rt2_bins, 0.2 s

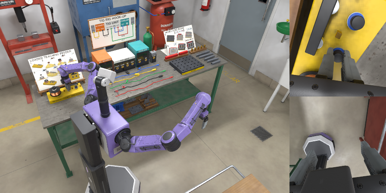R 517 -403 1123, 0 0 -100, 0 -100 0, 94. L 50 737 924, 0 0 -100, 12 -99 0, 20. Base. Camera -372 -952 2197, 47 59 -65, 79 -62 0

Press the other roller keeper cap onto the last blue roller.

0 128 128 128 128 128 128 0 128 128 124 128 128 128 255 128 128 128
